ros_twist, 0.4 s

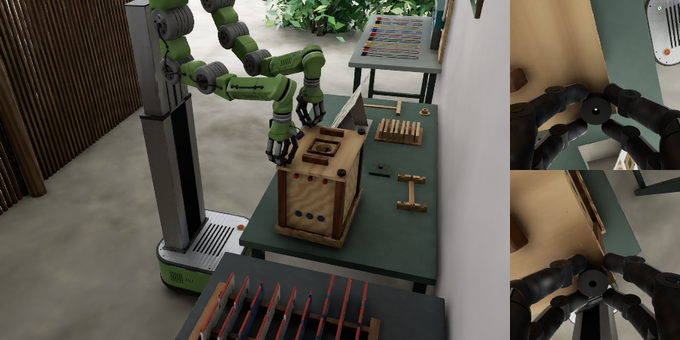R 527 -368 310, -1 0 -100, -47 -88 0, 13, tips 18 -14 147, 18 15 147, -18 14 147, -18 -14 147. L 551 -65 310, -1 0 -100, -94 35 1, 13, tips 19 14 147, 18 -14 146, -18 -14 147, -18 14 146. Base. Camera 890 -1596 1085, -30 79 -54, 94 33 -4

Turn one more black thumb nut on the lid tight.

right_twist: {linear: {x: 0.000, y: 0.000, z: -0.001}, angular: {x: 0.01, y: -0.01, z: 1.07}}
right_gripper: {position: 0.002}
right_thumb: {thumb_x: 0.001, thumb_y: -0.001, thumb_z: 0.000}
right_index: {index_x: 0.000, index_y: -0.018, index_z: 0.000}
right_middle: {middle_x: 0.000, middle_y: -0.014, middle_z: 0.000}
right_ring: {ring_x: 0.000, ring_y: 0.000, ring_z: -0.002}
left_twist: {linear: {x: 0.002, y: 0.000, z: 0.001}, angular: {x: 0.01, y: -0.01, z: 1.07}}
left_gripper: {position: 0.006}
left_thumb: {thumb_x: 0.000, thumb_y: 0.000, thumb_z: 0.000}
left_index: {index_x: 0.000, index_y: 0.015, index_z: 0.000}
left_middle: {middle_x: 0.000, middle_y: 0.016, middle_z: 0.000}
left_ring: {ring_x: 0.000, ring_y: -0.016, ring_z: 0.000}
cmd_vel: {linear: {x: 0.000, y: 0.000}, angular: {z: 0.000}}
